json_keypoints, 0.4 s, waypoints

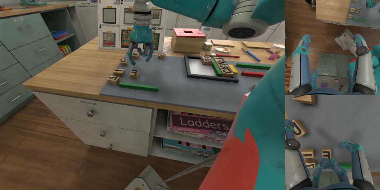R 446 -325 68, 0 5 -100, -99 16 0, 68, tips 0 -98 105, 30 0 123, 0 -17 79, -34 0 123. L 488 64 540, -1 0 -100, 0 -100 0, 126, tips 0 73 123, 73 0 123, 0 -73 123, -73 0 123. Base. Head -42 45. Camera 137 -54 274, 53 -47 -71, -67 -74 0
{"right": {"points": [445.8, -330.7, 188.1, 489.5, -332.0, 68.0, 403.1, -317.7, 68.4], "thumb": [0.0, -98.3, 105.2], "index": [29.7, 0.0, 123.3], "middle": [0.0, -17.2, 79.1], "ring": [-34.5, 0.0, 123.3]}, "left": {"points": [488.5, 63.4, 660.3, 487.9, -9.5, 540.3, 487.7, 136.6, 540.4], "thumb": [0.0, 72.7, 123.1], "index": [72.8, 0.0, 123.1], "middle": [0.0, -72.8, 123.1], "ring": [-72.8, 0.0, 123.1]}, "base": [0.0, 0.0, 0.000], "head": [-0.732, 0.784]}

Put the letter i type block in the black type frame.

{"right": {"points": [489.8, -247.7, 188.1, 519.3, -279.4, 67.8, 460.3, -214.4, 68.3], "thumb": [0.0, -97.6, 105.2], "index": [30.3, 0.0, 123.3], "middle": [0.0, -17.3, 78.9], "ring": [-33.8, 0.0, 123.9]}, "left": {"points": [488.7, 63.4, 660.1, 488.1, -9.6, 540.1, 487.9, 136.5, 540.2]}}
